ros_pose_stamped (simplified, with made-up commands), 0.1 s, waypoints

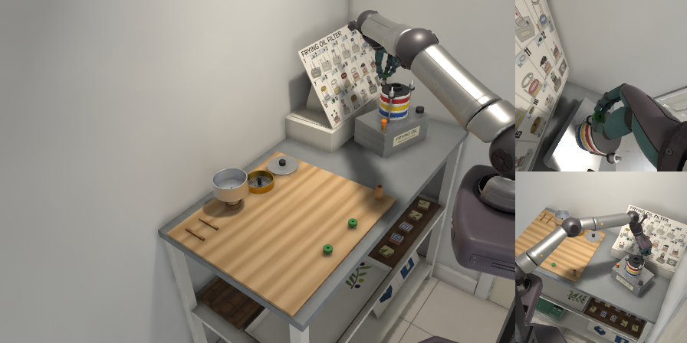R 450 -621 1114, 1 0 -100, -53 -85 0, 18, tips 17 29 124, 24 61 125, 6 63 125, -10 41 57, -21 41 52. Base. Camera 198 854 1769, 39 -71 -59, -90 -42 -8
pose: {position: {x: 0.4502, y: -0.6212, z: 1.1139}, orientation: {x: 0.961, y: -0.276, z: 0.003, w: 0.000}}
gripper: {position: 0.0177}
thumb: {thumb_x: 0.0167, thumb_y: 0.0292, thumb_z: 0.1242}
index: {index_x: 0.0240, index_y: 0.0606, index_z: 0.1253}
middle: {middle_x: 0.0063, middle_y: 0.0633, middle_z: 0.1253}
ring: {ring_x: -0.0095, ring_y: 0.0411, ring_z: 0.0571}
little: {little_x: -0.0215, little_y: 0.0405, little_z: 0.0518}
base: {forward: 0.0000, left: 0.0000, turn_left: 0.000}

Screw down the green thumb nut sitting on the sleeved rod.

pose: {position: {x: 0.4486, y: -0.6197, z: 1.1143}, orientation: {x: 0.950, y: -0.313, z: -0.002, w: -0.002}}
gripper: {position: 0.0219}
thumb: {thumb_x: 0.0167, thumb_y: 0.0268, thumb_z: 0.1244}
index: {index_x: 0.0238, index_y: 0.0637, index_z: 0.1255}
middle: {middle_x: 0.0062, middle_y: 0.0664, middle_z: 0.1254}
ring: {ring_x: -0.0095, ring_y: 0.0411, ring_z: 0.0581}
little: {little_x: -0.0210, little_y: 0.0403, little_z: 0.0519}
base: {forward: 0.0002, left: 0.0004, turn_left: 0.000}
